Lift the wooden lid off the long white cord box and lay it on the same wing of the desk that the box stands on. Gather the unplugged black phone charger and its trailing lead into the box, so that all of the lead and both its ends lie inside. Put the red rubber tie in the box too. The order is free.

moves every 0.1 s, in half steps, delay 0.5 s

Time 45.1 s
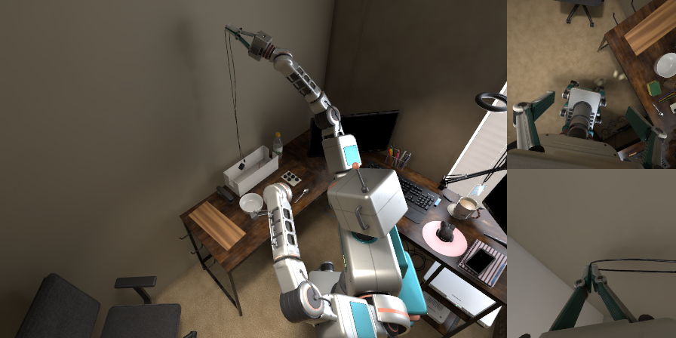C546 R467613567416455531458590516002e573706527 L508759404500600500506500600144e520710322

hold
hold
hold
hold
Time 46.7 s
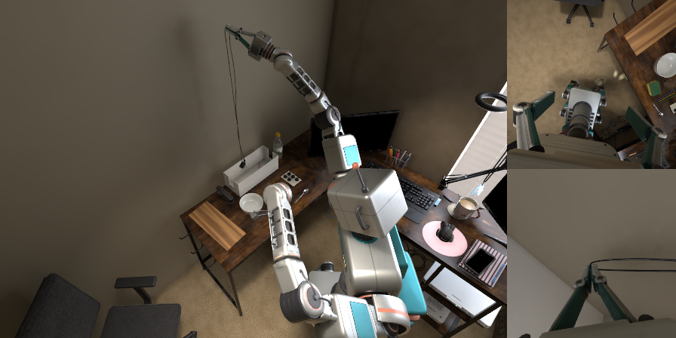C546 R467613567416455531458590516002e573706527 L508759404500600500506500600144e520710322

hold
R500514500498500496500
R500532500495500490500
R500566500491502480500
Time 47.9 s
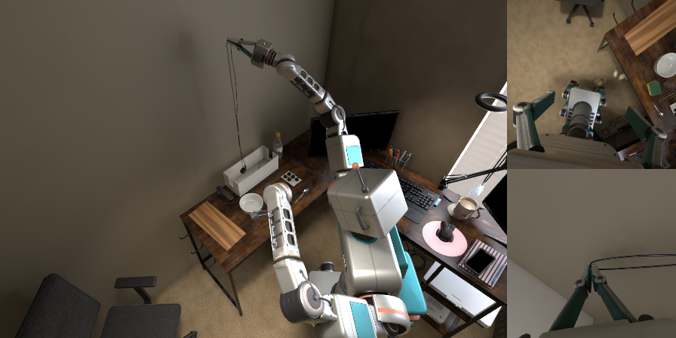C546 R467628567411471535473596510002e580709532 L508759403500600500506500600144e520710322

R552636576473532461500
R556632580475534463500
R558630579476536464500
R558632576476534464500
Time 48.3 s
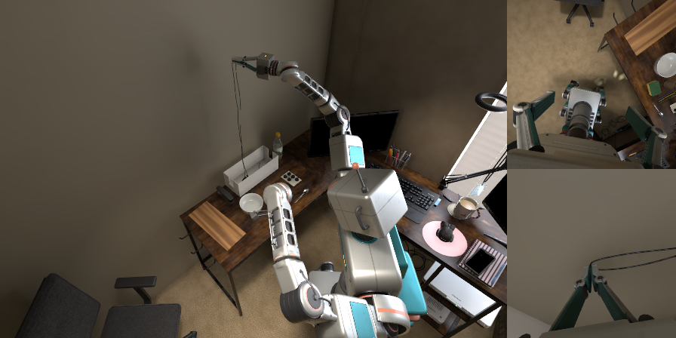C546 R470652571410497543496600500002e588714538 L508759404500600500506500600144e520710322

R557634570475534465500
R557640556475530465500e506520514
R555644535475524468500
R548646507476516470500
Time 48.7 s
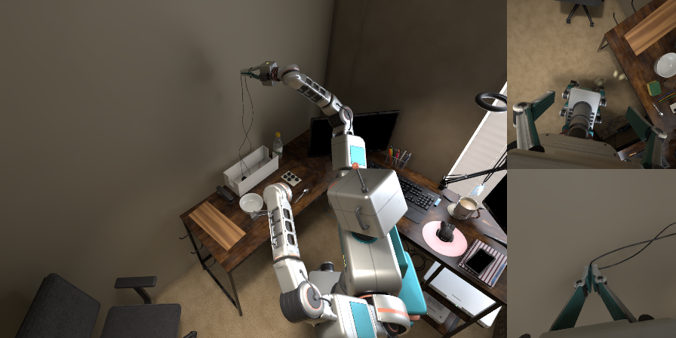C546 R478673583420521556515598485002e593716540 L508759404500600500506500600144e520710322

R538648483478508474500
R513648466478500477500
R487646455479494478500
R456642453479490478500
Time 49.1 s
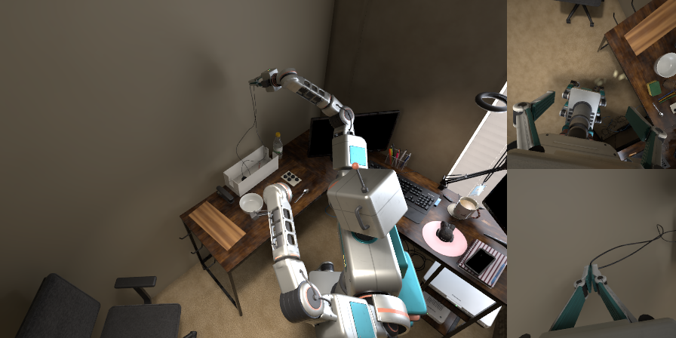C546 R487694593435541564528591469002e595718542 L508759404500600500506500600144e520710322

R435636453481488479500
R421630453482486481500e448508503
R415626453483484484500
R412624456483482484500
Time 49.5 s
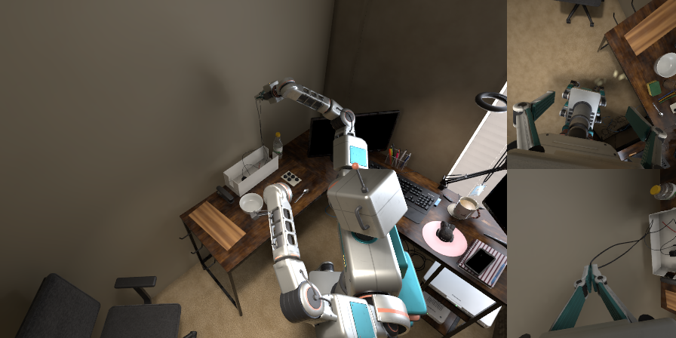C546 R492717591445556561538583458002e598725546 L508759404500600500506500600144e520710322

R412624456483482484500
R418628456482484484500
R429632453483486484500
R453638451482488481500
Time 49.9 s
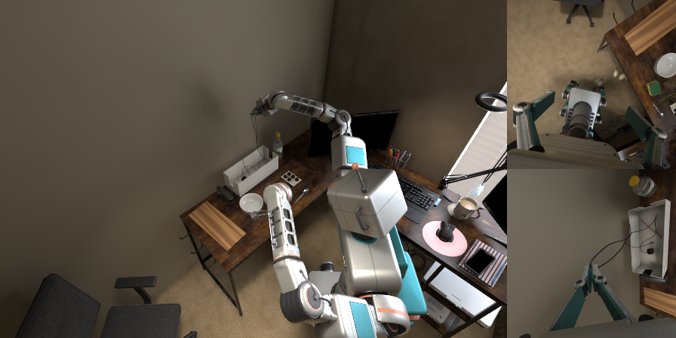C546 R482738584449568552549573453002e594727548 L508759404500600500506500600144e520710322

R480644454482490481500
R507646466482496481500
R528648485482504481500
R539648512484512482500e498550523
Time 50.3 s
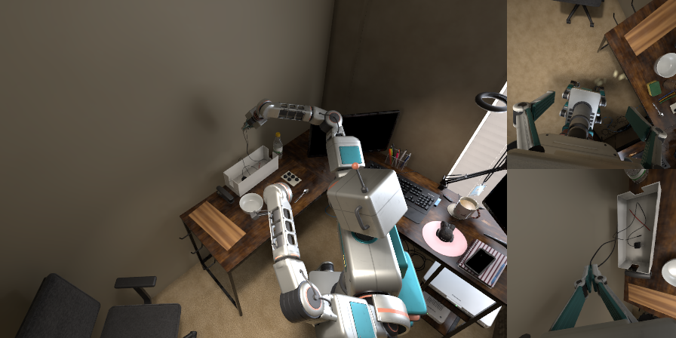C546 R469757577452577541560563451002e584728547 L508759404500600500506500600144e520710322

R542644537484518485500
R541640558485522486500
R542634572487526488500
R541632577490526488500
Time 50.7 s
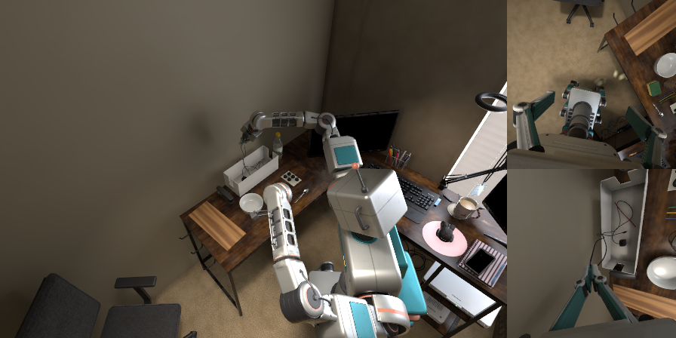C546 R465779571458585532568552449002e577730547 L508759403500600500506500600144e520710322

R538630574491526489500
R530626561493520490500
R523618546494516495500
R514614529
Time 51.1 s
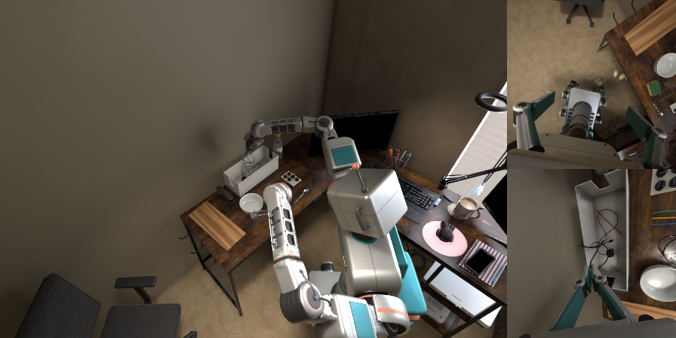C546 R471802576468591527567542439002e576738550 L508759404500600500506500600144e520710322

R509610517
R504608507500502500500
R503604503
R500588500
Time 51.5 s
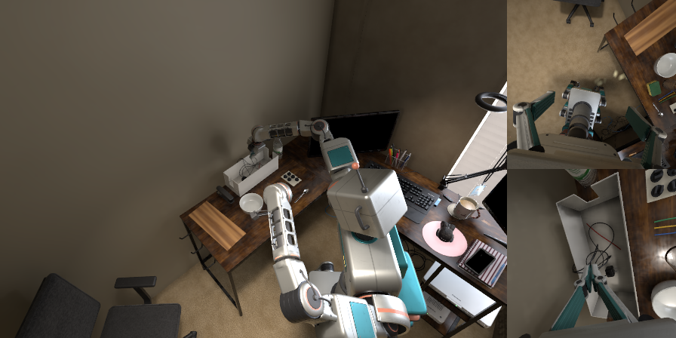C546 R476822587478594526561534428002e573744552 L508759404500600500506500600144e520710322

R500568500
R500542500
hold
hold
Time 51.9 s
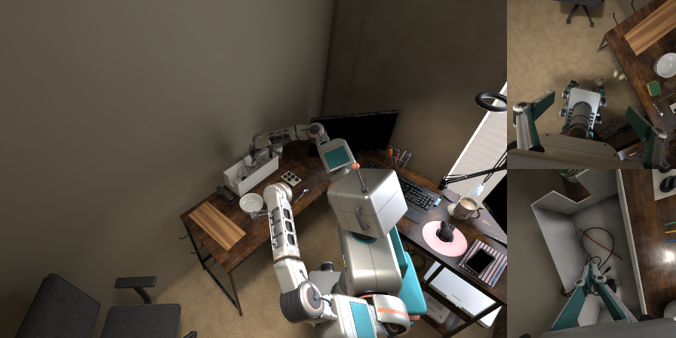C546 R478839590479594526559533426002e569750552 L508759404500600500506500600144e520710322

hold
hold
hold
hold
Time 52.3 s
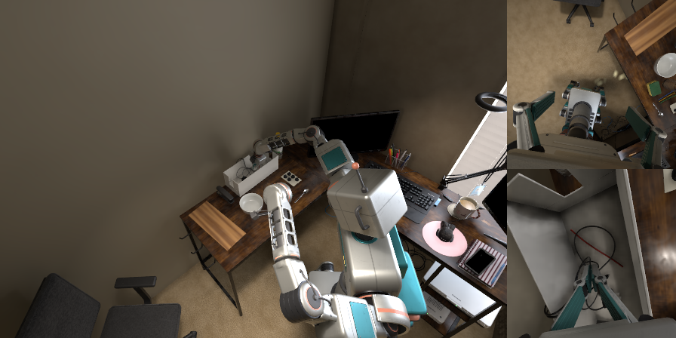C546 R478849590479594526559533426002e566754552 L508759404500600500506500600144e520710322

hold
hold
hold
hold
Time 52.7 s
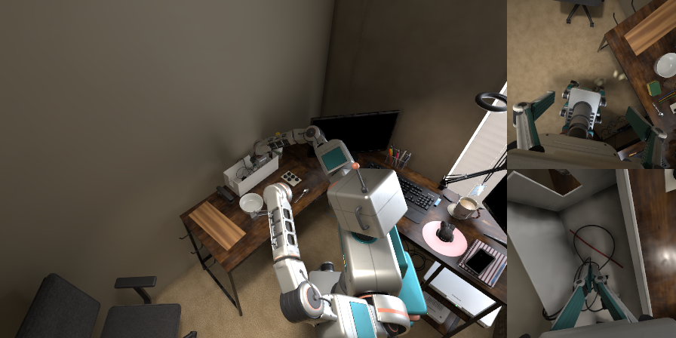C546 R478850590479594526559533426002e566754552 L508759404500600500506500600144e520710322

hold
hold
hold
hold
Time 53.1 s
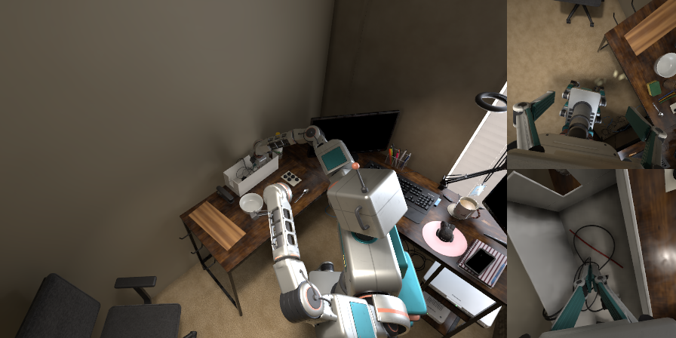C546 R478850590479594526559533426002e566754552 L508759404500600500506500600144e520710322

hold
hold
R507500507
R515500514
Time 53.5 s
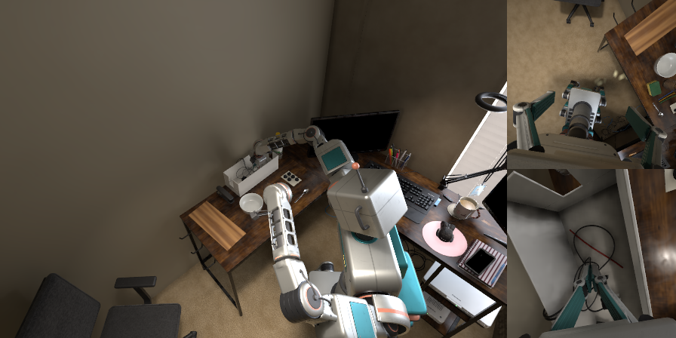C546 R478850590479594526559533426002e566754552 L508759404500600500506500600144e520710322

R529500527
R539500537
R547500544
R550500547
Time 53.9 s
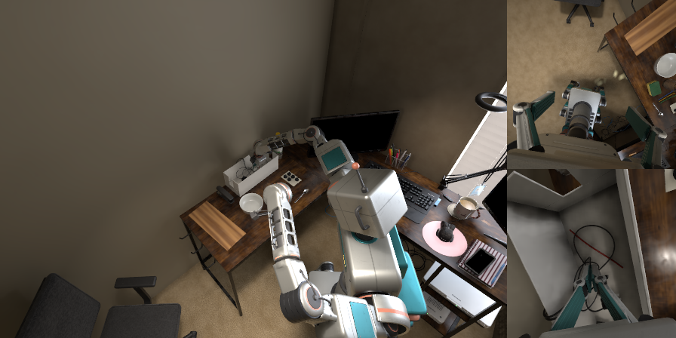C546 R478850590479594526559533426002e566754552 L508759404500600500506500600144e520710322

R551500548
R550502547
R542502540
R534500531
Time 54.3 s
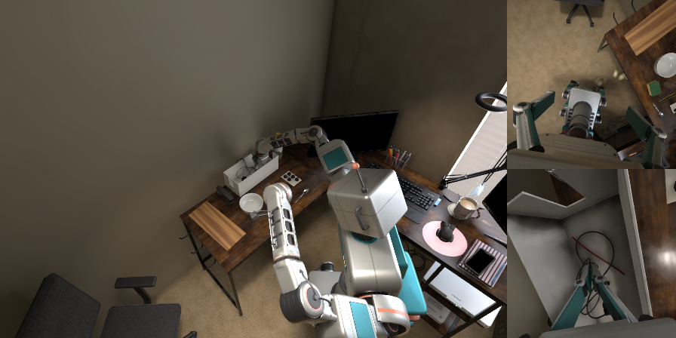C546 R482850594479594526559533426002e569755553 L508759404500600500506500600144e520710322

R520500519501500499500
hold
hold
hold
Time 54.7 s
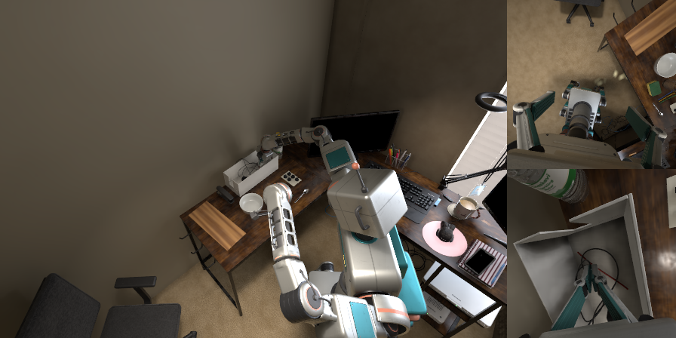C546 R490850601479594526559533426002e576758556 L508759404500600500506500600144e520710322

hold
R501488499
R500472497
R500440494
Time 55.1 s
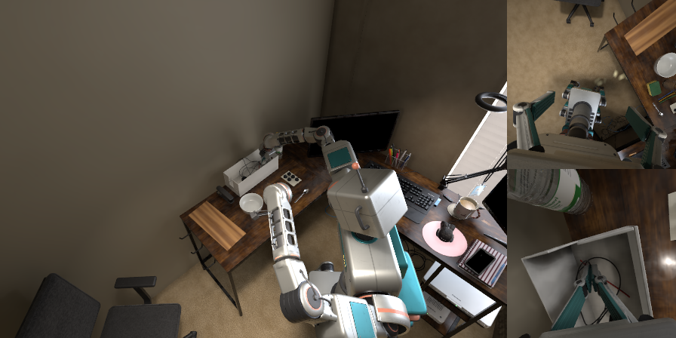C546 R493850604479594526559533426002e580760557 L508759404500600500506500600144e520710322

R500412494e528498505
R500384492500498500500
R501368490501496501500
R501356487506492505500
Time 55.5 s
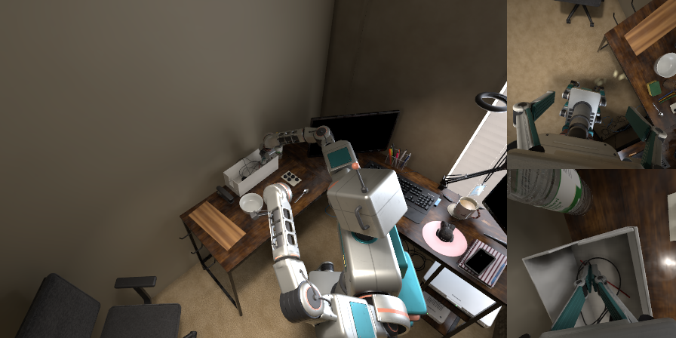C546 R493849604479594526559533426002e580760557 L508759404500600500506500600144e520710322

R502352486509488508500
R504350484513484512500
R505350483516480515500
R505350483519480518500
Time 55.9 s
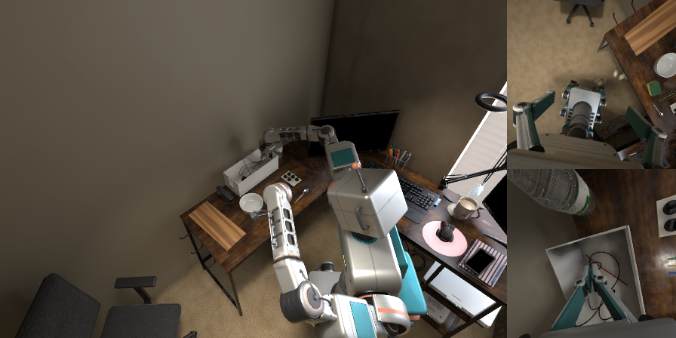C546 R493836603479594526559534427002e584760557 L508759404500600500506500600144e520710322

R505350483520480519500
R504350481520484519500
R504348484519488518500
R502348483519492518500
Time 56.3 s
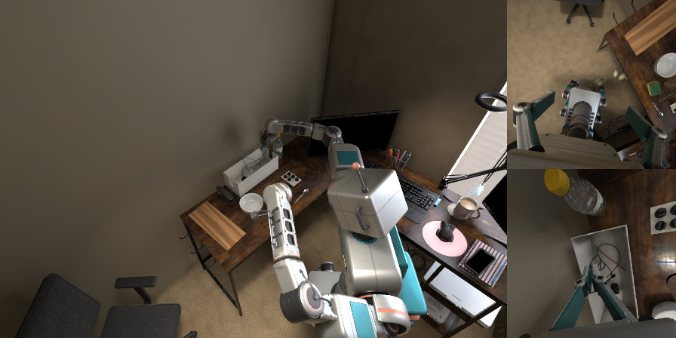C546 R494813601472592529562540432002e591762558 L508759404500600500506500600144e520710322

R502348483519496518500
R502348483517502516500
R502350483516506518500
R501348484516510518500e498424490
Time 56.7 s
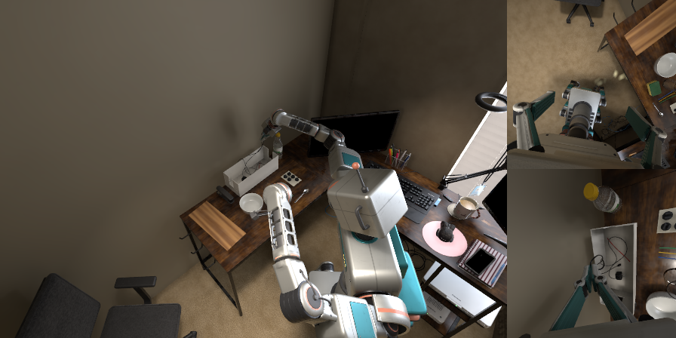C546 R494790598460585534563553443002e596770559 L508759404500600500506500600144e520710322

R502350483516512518500
R501350484515514517500
R501350484515514517500
R501356484515514517500
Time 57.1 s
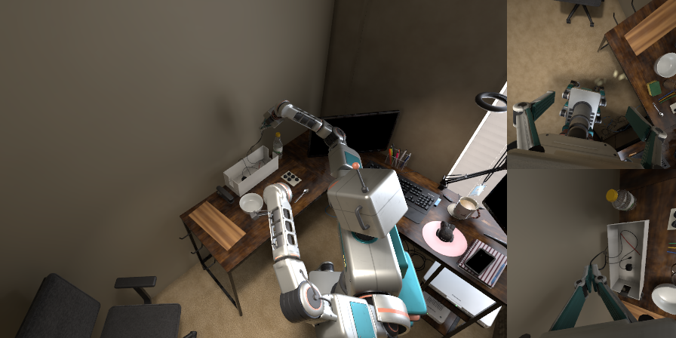C546 R495766596452577542559564450002e596765559 L508759404500600500506500600144e520710322

R501368484515512514500
R500398489512510511500
R500426492509508508500e495462485
R500458497e496482493
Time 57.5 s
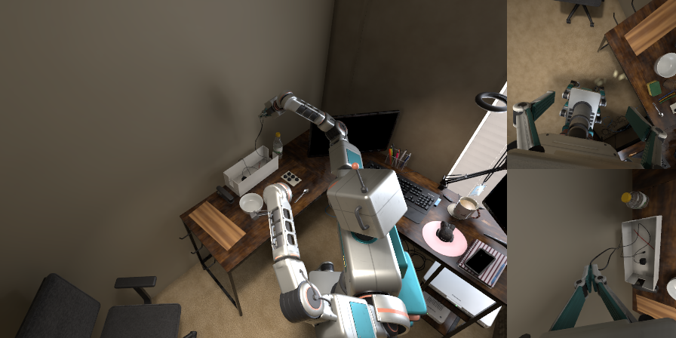C546 R495743593448569551550572452002e596752557 L508759404500600500506500600144e520710322

hold
hold
hold
hold
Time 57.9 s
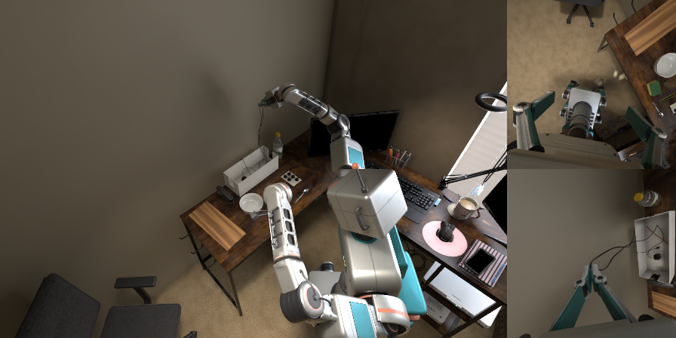C546 R495724591447562559541579454002e596738553 L508759403500600500506500600144e520710322

hold
R500500500
hold
hold
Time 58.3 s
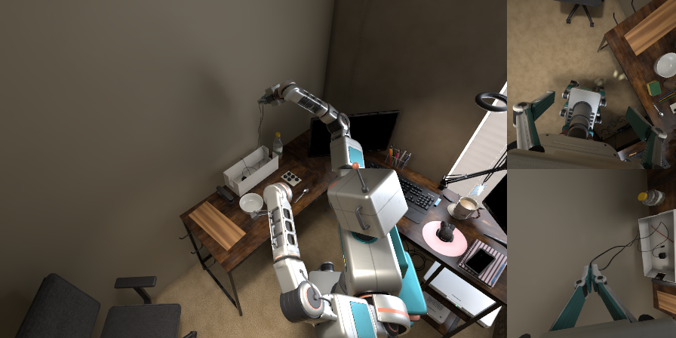C546 R495720591447560560539580455002e595735552 L508759404500600500506500600144e520710322

hold
hold
hold
hold
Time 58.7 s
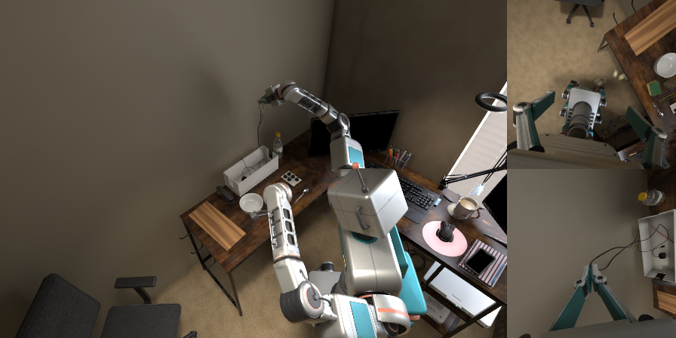C546 R495720591447560561539580455002e595735552 L508759404500600500506500600144e520710322

hold
hold
hold
hold
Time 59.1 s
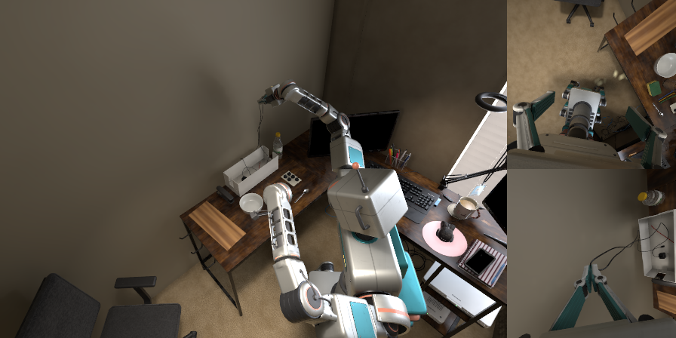C546 R495720591447560560539580455002e595735552 L508759404500600500506500600144e520710322

hold
hold
hold
hold
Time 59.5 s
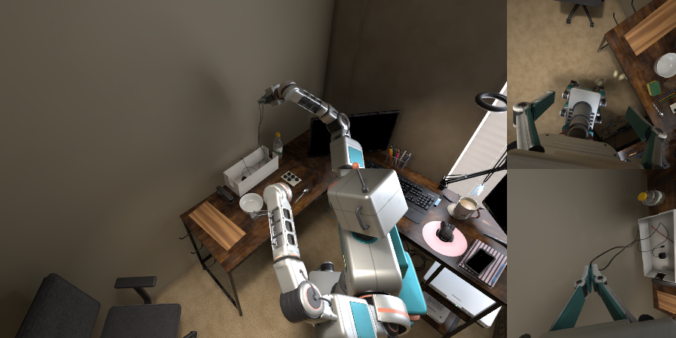C546 R495720591447560561539580455002e595735552 L508759404500600500506500600144e520710322

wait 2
R506490503501500501500
R512478508
R526452516503500503500
R539430526504500504500
R549408532506500505500
R556398536507500507500
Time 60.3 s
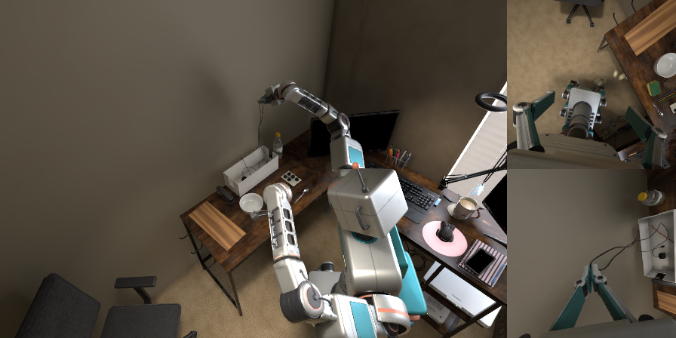C546 R495720591447560561539580455002e595735552 L508759404500600500506500600144e520710322

R559392539507500507500
R561390541507500507500
R561390541507500507500
R561388541509500505500
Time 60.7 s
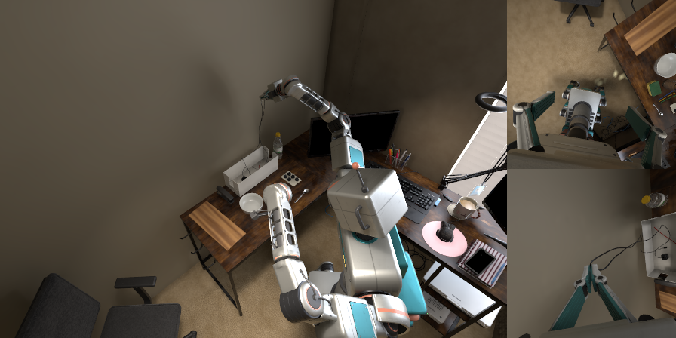C546 R499713593446558561538581456002e596734551 L508759404500600500506500600144e520710322

R561388541510502507500e492446465
R561388541510502507500
R559394539509502508500
R554402537507500507500
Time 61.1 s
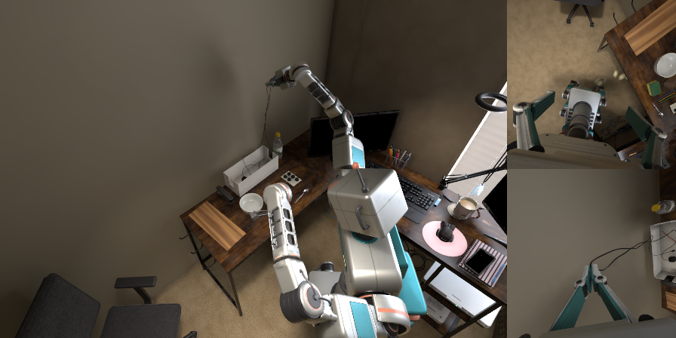C546 R508697599444554563536584459002e597727548 L508759404500600500506500600144e520710322

R545420528506500505500
R532442522
R519466512504502501500
hold
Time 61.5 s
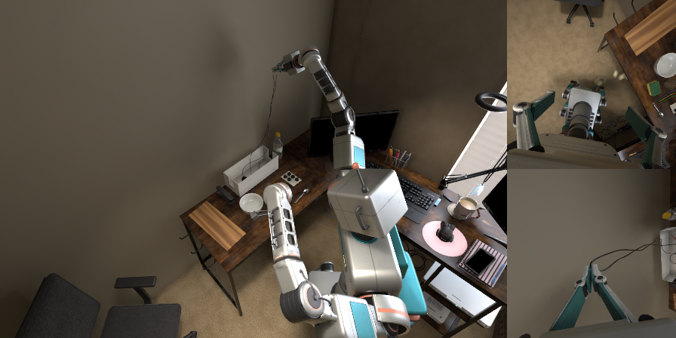C546 R518679606443550565533587462002e597718542 L508759404500600500506500600144e520710322

hold
R501496501
R500498500
hold
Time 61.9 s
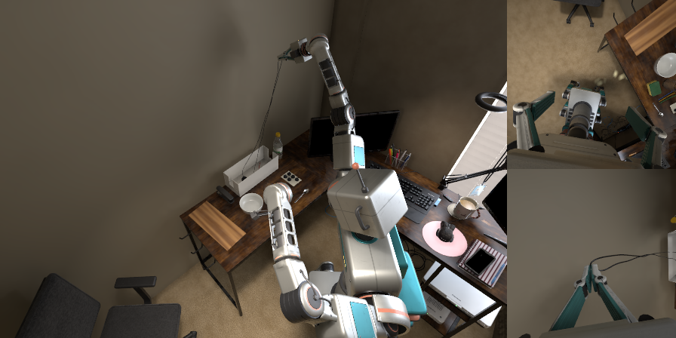C546 R525667610441547566531588465002e593709534 L508759403500600500506500600144e520710322

hold
hold
hold
hold
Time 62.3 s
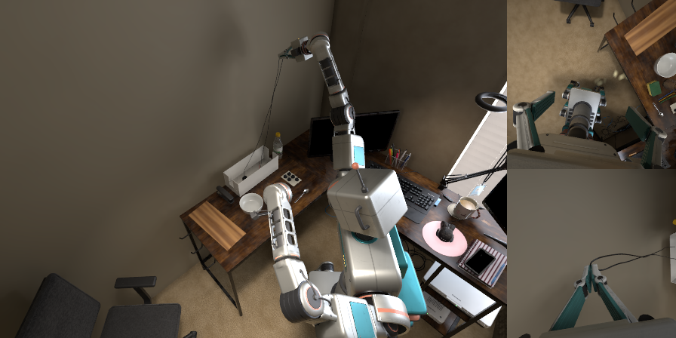C546 R525666610442546567531589465002e592707533 L508759404500600500506500600144e520710322

hold
hold
hold
hold
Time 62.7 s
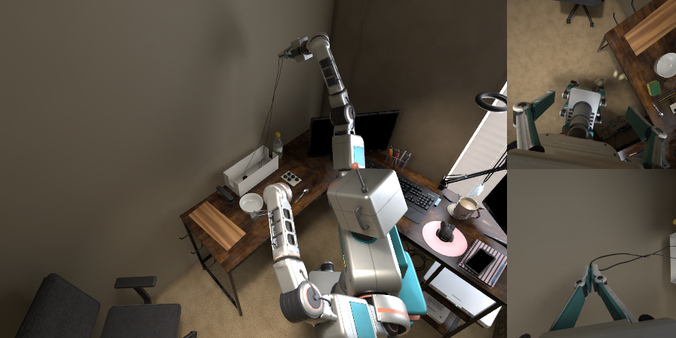C546 R525666610442546567531589465002e592707533 L508759404500600500506500600144e520710322

hold
hold
hold
hold
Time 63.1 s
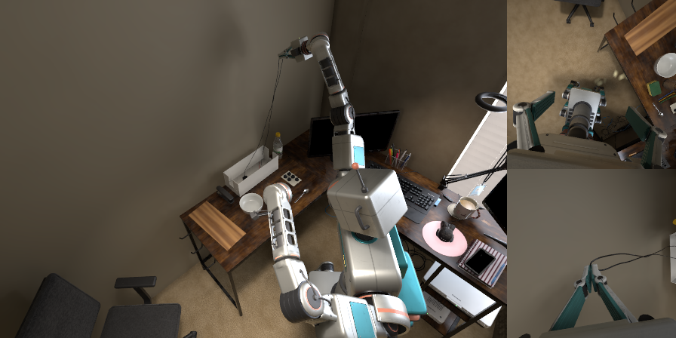C546 R525666610442546567531589465002e592707533 L508759404500600500506500600144e520710322

hold
hold
R490498493501500501500
R477498484503498503500
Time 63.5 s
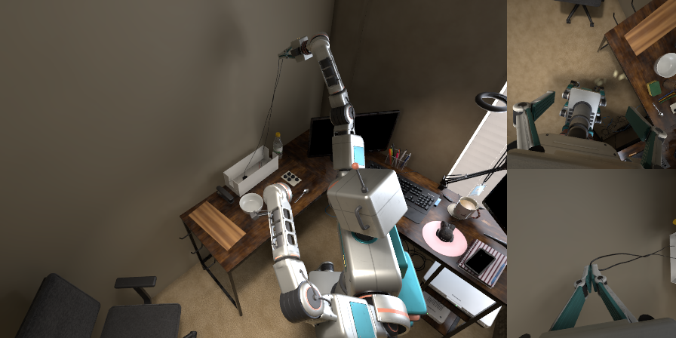C546 R525666610442546567531589465002e592707533 L508759404500600500506500600144e520710322

R454494468504496504500
R429492453506494505500
R409490439504490507500
R397490431506490508500
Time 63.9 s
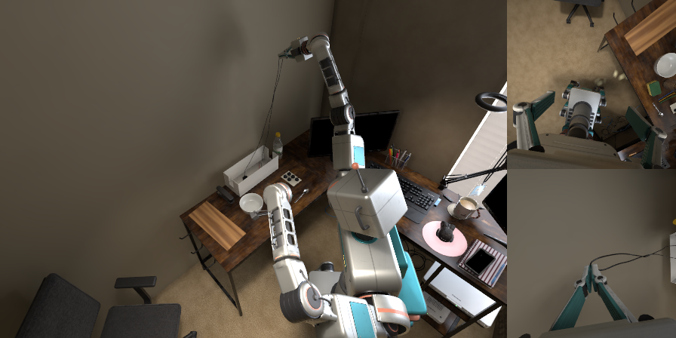C546 R525666610442546567531589465002e592707533 L508759404500600500506500600144e520710322

R392490426506488508500
R390494424507488507500
R390500421504488504500
R390506421503488503500
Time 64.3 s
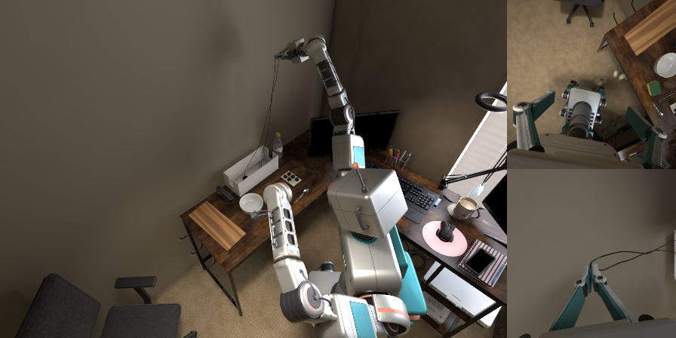C546 R518665606439543567529590468002e592708534 L508759404500600500506500600144e520710322

R393516421500488500500
R394526423497488497500
R401542427493488493500
R410558435490488488500
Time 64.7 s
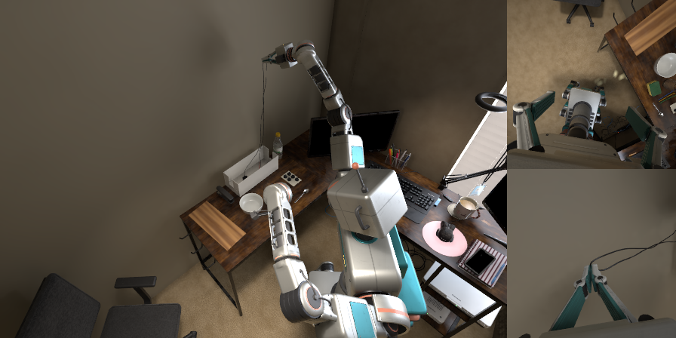C546 R499664593434539564528592473002e587708533 L508759404500600500506500600144e520710322

R429576450484490482500
R448592468481492477500e457510496
R468600484479496475500e462514503
R481600494478498474500
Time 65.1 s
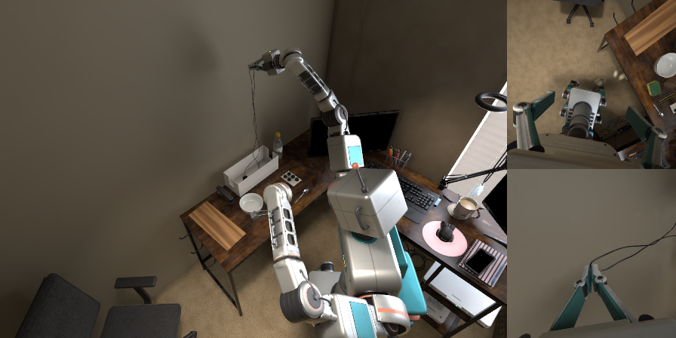C546 R485666582431539561529592474002e583706530 L508759404500600500506500600144e520710322

R492586500481500477500
R496564502485500481500
R499538501
hold
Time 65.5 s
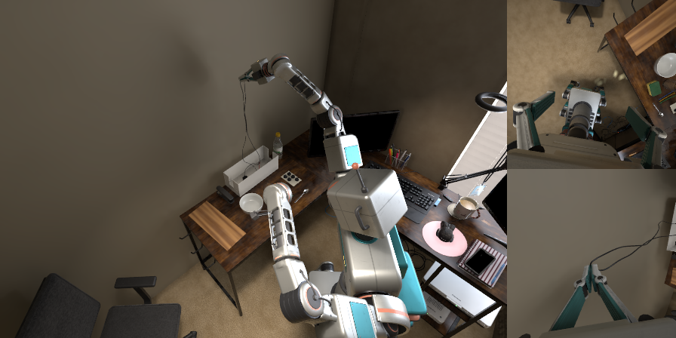C546 R474678575432550554539587469002e576706528 L508759404500600500506500600144e520710322

hold
R500504500
hold
hold
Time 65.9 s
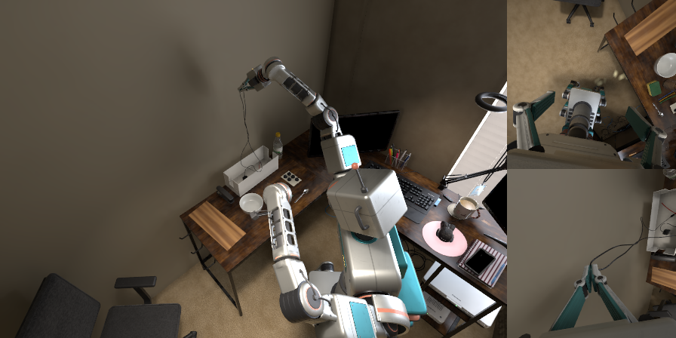C546 R472690575438562548549578461002e572708529 L508759404500600500506500600144e520710322

hold
hold
hold
hold
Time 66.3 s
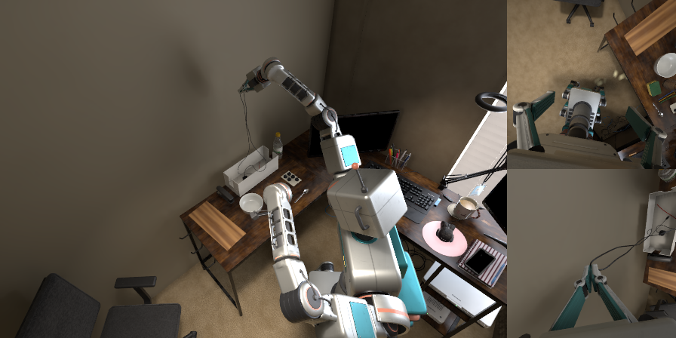C546 R472692575440564547550577460002e571709528 L508759404500600500506500600144e520710322

hold
hold
hold
hold
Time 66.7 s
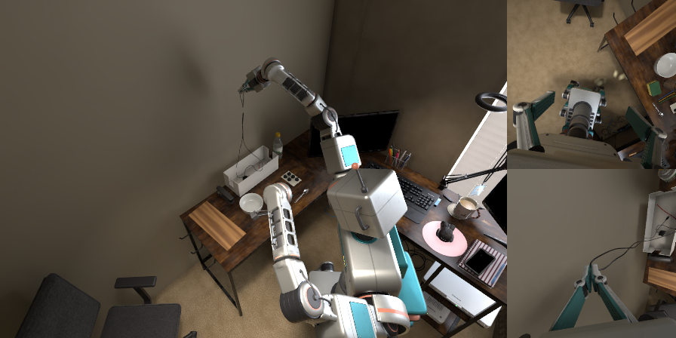C546 R472692575440564547550577460002e571709529 L508759404500600500506500600144e520710322

hold
hold
hold
hold
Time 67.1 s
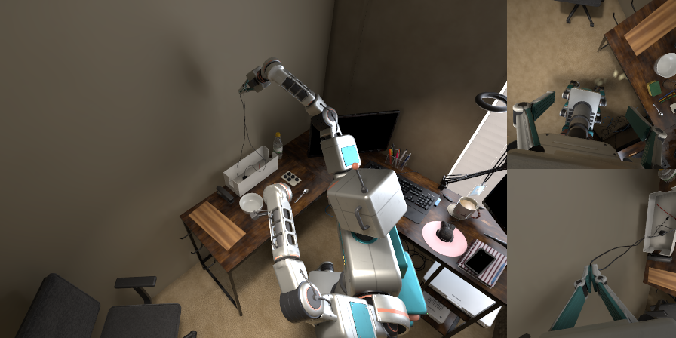C546 R472692575440564547550577460002e571709529 L508759404500600500506500600144e520710322

hold
hold
hold
hold
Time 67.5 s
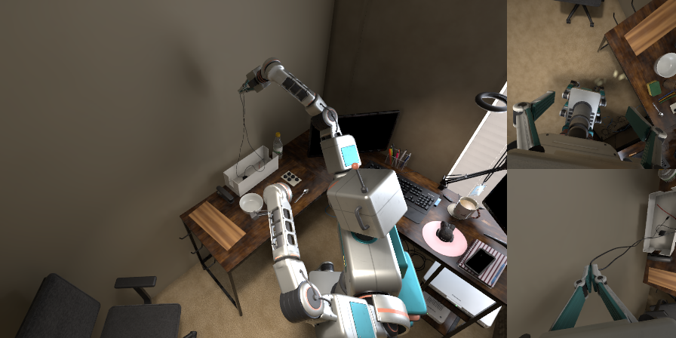C546 R472692575440564547550577460002e571709529 L508759404500600500506500600144e520710322

hold
hold
hold
hold
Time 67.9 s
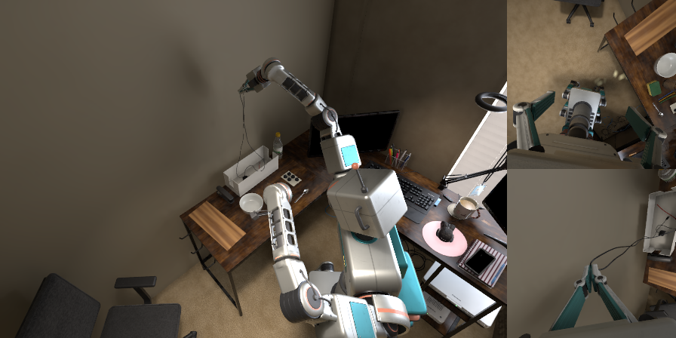C546 R472692575440564547550577460002e571709529 L508759404500600500506500600144e520710322

hold
hold
hold
hold
